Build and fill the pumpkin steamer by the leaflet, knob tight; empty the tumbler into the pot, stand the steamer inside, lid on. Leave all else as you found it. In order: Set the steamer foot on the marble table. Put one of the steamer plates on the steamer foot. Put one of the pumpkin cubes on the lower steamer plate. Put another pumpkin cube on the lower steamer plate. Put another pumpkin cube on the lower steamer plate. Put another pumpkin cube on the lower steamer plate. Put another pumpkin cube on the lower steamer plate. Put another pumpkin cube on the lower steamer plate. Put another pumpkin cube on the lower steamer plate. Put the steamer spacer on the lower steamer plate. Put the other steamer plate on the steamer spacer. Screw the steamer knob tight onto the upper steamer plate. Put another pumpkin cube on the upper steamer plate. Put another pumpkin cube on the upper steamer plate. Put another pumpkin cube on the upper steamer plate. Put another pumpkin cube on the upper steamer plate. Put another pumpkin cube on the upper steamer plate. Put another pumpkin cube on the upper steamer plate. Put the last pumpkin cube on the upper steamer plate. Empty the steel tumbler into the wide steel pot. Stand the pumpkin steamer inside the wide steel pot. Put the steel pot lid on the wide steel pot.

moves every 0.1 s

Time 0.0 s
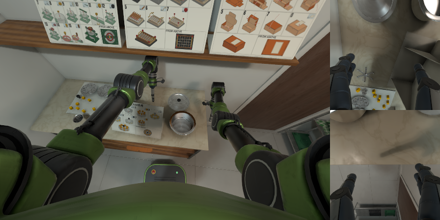C561 R589715365500600500503500600126t500425646i512574647m488574647e569630303 L477683392500600500497500400126t500575645i512426647m488426647e461596330

R499498498t500501500i500499500m500499500 L499498495
R496502496501500499500t500509500i500491500m500491500 L500502499503502501500e502506496
R492508492503500499500t500512500i500488500m500488500 L503508503508504503500
R485516484506500497500t500511500i500489500m500489500 L507514508514507506500
R480521476509500496500t500510499i500490499m500490499 L511516511521510508500
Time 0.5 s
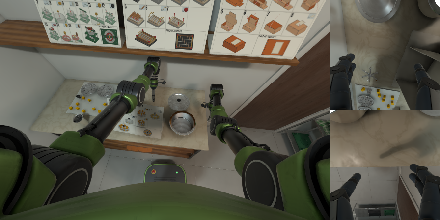C561 R587718363502600504503496600106t500438646i512561647m488561647e568634299 L478686394496600509492509401126t500575645i512426647m488426647e462603326

R476523468510500495500t500511500i500489500m500489500 L514515513526513509500
R476523456511501495500t500511500i500489500m500489500 L516509511530514509500
R476522445511501495500t500512500i500488500m500488500 L518500508532514509500
R478519435510502495500t500511500i500489500m500489500 L518490501533512505500
R479513430509503495500t500511500i500489500m500489500 L517479491532510499500
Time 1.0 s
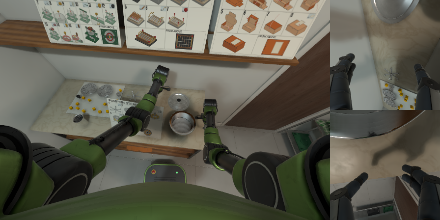C561 R577727344509598518504481598072t500455646i512544647m488544647e559651271 L485687400491586550472546416126t500575645i512426647m488426647e465628307

R479508426509503496500t500511500i500488500m500488500 L517473481528507490500
R478503421508504498500t500512500i500488500m500488500 L520470472520505479500
R478498417507504499500t500512500i500488500m500488500 L526468465512505472500
R481494415504505500500t500512500i500488500m500488500 L532461459509508472500
R483491414502505500500t500507498i500494499m500494499 L536453455510510476500
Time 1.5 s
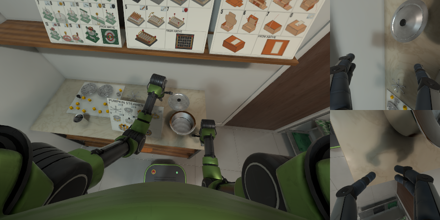C561 R569728312513595527509472596037t500472646i512527647m488527647e552656233 L496674388519570569483572432126t500575645i512426647m488426647e459645286

R484490415499504501500t500502500i500498500m500498500 L535444453512512480500
R482488416t500506499i500495499m500495499 L531437454514512482500
R479486418t500516495i500487497m500487497 L523431458515511483500
R476483423499499501500t500501500i500499500m500499500 L516427462515510483500
R477482432500498502500i500502501m500502501 L508423467514509482500
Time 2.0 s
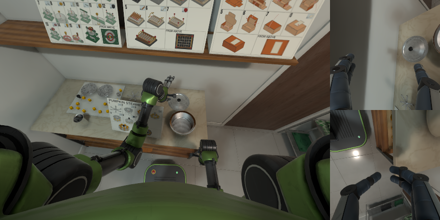C561 R562723282513596526511473596018t500483643i512518645m488518645e550647201 L507650373543550575493585448126t500575645i512426647m488426647e455651272

R481482445501498502500 L500424470513508482500
R487486460501498502500 L491431473512506482500
R492489474 L484446474509505484500
R496494486 L477466476505502488500
L472489478501499492500
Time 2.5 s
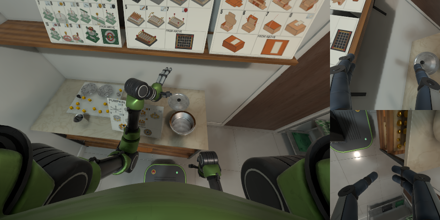C561 R556718266510596527510472596030t500475645i512523647m488523647e556637185 L504624362558527577510592461126t500575645i512426647m488426647e450653267

L467515479496496496500
L465536479491493500500
L464554477487491503500
L464564475485490505500
L464569472484490507500
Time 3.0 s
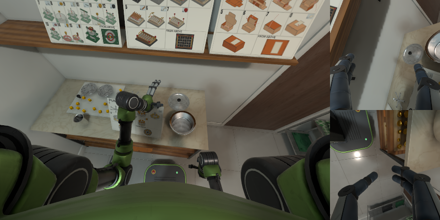C561 R556718266510596527510472596030t500475645i512523647m488523647e556637185 L489641352550538578514585450126t500575645i512426647m488426647e445656251

L465570469484491508500
L466570466483491509500
L467568463483491510500
L468566459483491510500
L468564455484492510500
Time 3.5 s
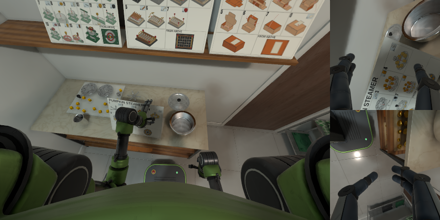C561 R556718266510596527510472596030t500475645i512523647m488523647e556637185 L476667339535559573512575434126t500575645i512426647m488426647e441655232

L468561451484493510500
L468559448484493511500
L469556445484494511500
L469553442484494511500
L470549439484495511500
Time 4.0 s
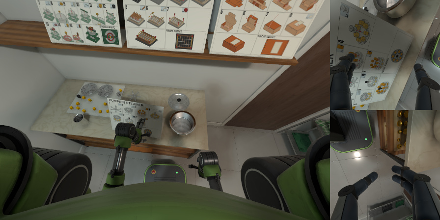C561 R556718266510596527510472596030t500475645i512523647m488523647e556637185 L461694316518579559508558419126t500575645i512426647m488426647e439651214

L470546436484495511500
L470542433484496511500
L470539431484496511500
L471534430484497511500
L474530432485497511500
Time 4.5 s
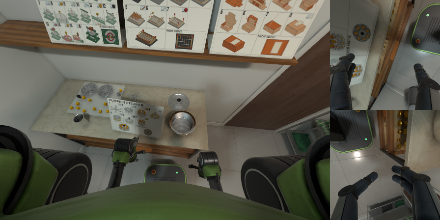C561 R556718266510596527510472596030t500475645i512523647m488523647e556637185 L448711288502591540505540409126t500575645i512426647m488426647e439643198

L477524438487498510500
L481518448489498508500
L486512462492499506500
L491507475494499504500
L495504487497500502500
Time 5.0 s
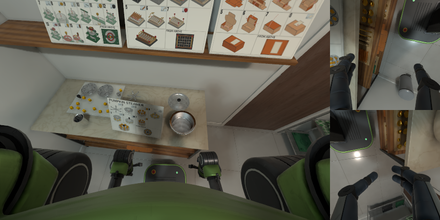C561 R556718266510596527510472596030t500475645i512523647m488523647e556637185 L442717270492596528504529404126t500575645i512426647m488426647e438636188

hold
hold
hold
hold
B500502504
B500506514
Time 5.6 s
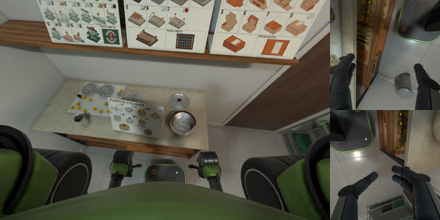C561 R556718266510596527510472596030t500475645i512523647m488523647e556637185 L441717269492596528504528404126t500575645i512426647m488426647e438636188

B499511525
B498517536
B498522547
B498526557
L498500500 B497529564
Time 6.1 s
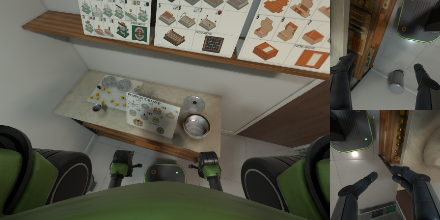C561 R556718266510596527510472596030t500475645i512523647m488523647e557637184 L441717269492596528504528404126t500575645i512426647m488426647e439636189

B496532570
B496534575
B496535579
B495535580
B495536580
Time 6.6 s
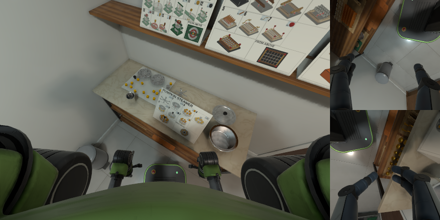C561 R556718266510596527510472596030t500475645i512523647m488523647e557637183 L441717268492596528504528404126t500575645i512426647m488426647e439636189

B496535577
B496533573
R500500500 B496530568
B497527561
B498524552
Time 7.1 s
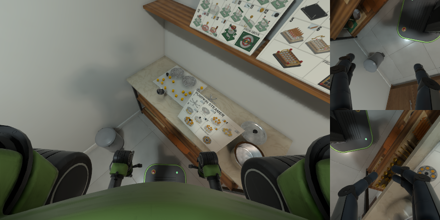C561 R557718266511596527510472596030t500475645i512523647m488523647e557637185 L442718268492596528504528404126t500575645i512426647m488426647e439636187

B498519543
B499514532
B499509521
B500505510
B504501508
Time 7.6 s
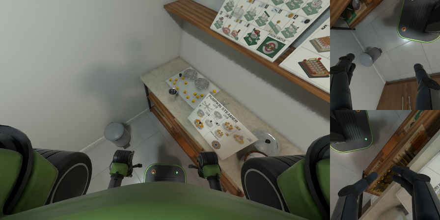C561 R557718266511596527510472596030t500475645i512523647m488523647e557637185 L442718269492596528504528404126t500575645i512426647m488426647e439636187

B512498515
B522497528
B531497541
B539498553
B546498562
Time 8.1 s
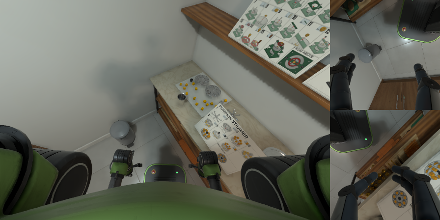C561 R556718267510596527510472596030t500475645i512523647m488523647e554637183 L441717270492596528504528404126t500575645i512426647m488426647e437636188

B551497569
B554497574
B556498577
B557498577
B556497576
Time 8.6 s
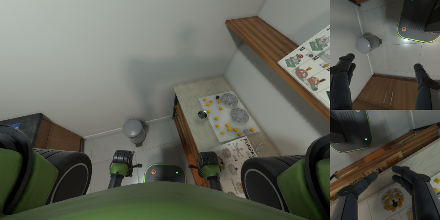C561 R556718266510596527510472596030t500475645i512523647m488523647e554637181 L441717269492596528504528404126t500575645i512426647m488426647e436636186

B553497572
B549498566
B543498558
B535498548
B526498537
